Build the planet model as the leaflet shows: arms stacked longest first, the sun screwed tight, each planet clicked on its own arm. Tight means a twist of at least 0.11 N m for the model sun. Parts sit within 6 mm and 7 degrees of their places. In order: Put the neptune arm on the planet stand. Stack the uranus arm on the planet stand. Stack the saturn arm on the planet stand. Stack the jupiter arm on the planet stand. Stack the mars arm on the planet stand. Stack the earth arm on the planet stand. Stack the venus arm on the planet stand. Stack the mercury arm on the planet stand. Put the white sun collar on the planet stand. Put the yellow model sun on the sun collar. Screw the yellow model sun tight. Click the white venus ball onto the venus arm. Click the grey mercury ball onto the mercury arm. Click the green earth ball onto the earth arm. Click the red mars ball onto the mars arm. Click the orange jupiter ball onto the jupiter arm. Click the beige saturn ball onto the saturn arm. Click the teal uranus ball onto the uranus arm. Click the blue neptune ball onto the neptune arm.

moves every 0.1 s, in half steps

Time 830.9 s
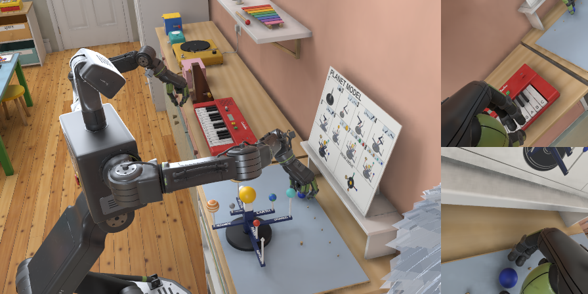C532 R557745552499600501584502446043t515518624i524576626m507576625r490540566l479539559e504673499 L446694639500600500400500497003t515462624i524444625m506444625r490460566l478461560e351669654

hold
hold
R499498497i500498500m500499501
R499498497501498498500t500504501i500495500m500495501
Ri500495500m500495500
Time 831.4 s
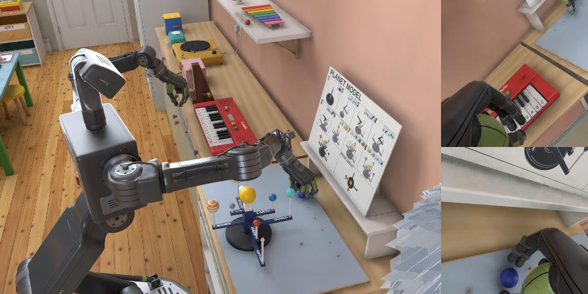C532 R557745552499600501585501447038t515519624i524573626m507573626r490540566l479539559e504673499 L446694639500600500400500497003t515462624i524444625m506444625r490460566l478461560e351669654

Rt500504501i500495500m500494500
R499498497500502500500t500505500i500494500m500494500
Rt500506500i500494500m500494500
Rt500506500i500494500m500494500
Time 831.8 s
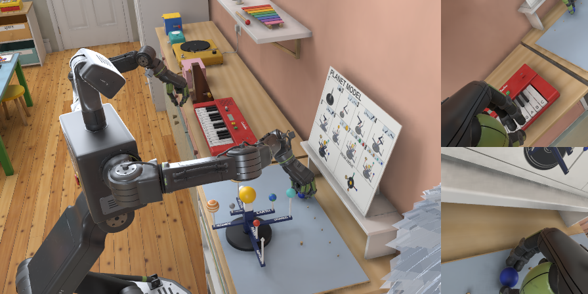C532 R557745552499600501584501446025t515525625i524566626m507566626r490540566l479539559e504673499 L446694639500600500400500497003t515462624i524444625m506444625r490460566l478461560e351669654

Rt500506500i500494500m500494500
Rt500501500i500494500m500499500
Rt501506498i500498499m499497498
R499498497t501512497i499496498m499495497r500500498l500501498
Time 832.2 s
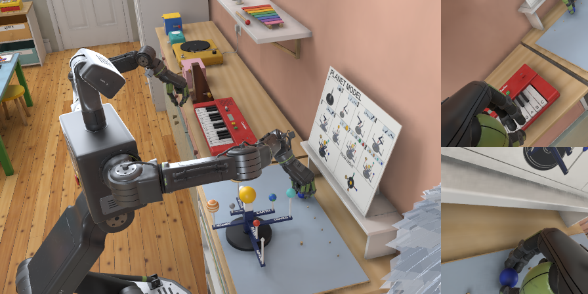C532 R557745552499600501584501446022t515526625i524563626m506564625r490540566l479539559e504673499 L446694639500600500400500497003t515462624i524444625m506444625r490460566l478461560e351669654

R499496497t502516496i499496498m499494498r500500497l501500497
R499492497t501512497m500496498l501500497
R499488497i499494498m500495498r500500497l501500497
R499486497r500500497
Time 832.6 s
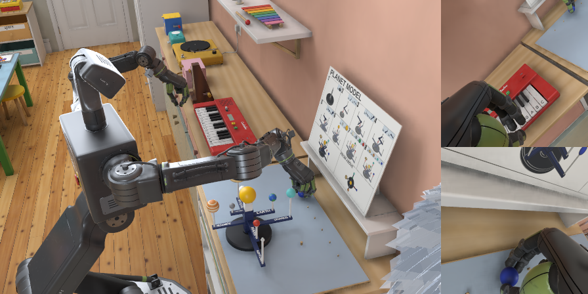C532 R557744552499600501584501446021t515528624i524563625m506564625r490540562l479539556e504672498 L446694639500600500400500497003t515462624i524444625m506444625r490460566l478461560e351669654

R495480496t501512497l500500498
R491476496m500494498r500500497l500500498
R491478496l500500498
R493484497t501513497r500501497l500501498
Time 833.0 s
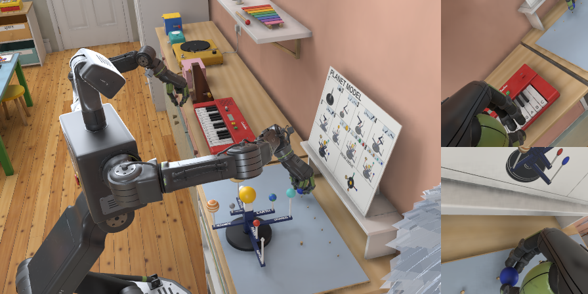C532 R555740551500600501584501446021t515528625i524563625m506563625r490540559l479540553e504670497 L446694639500600500400500497003t515462624i524444625m506444625r490460566l478461560e351669654

R495492497i499493498l500501498
hold
Rr500501499l500501499
R499498497t500514496
R499492497r499501499l500501499 L502498492
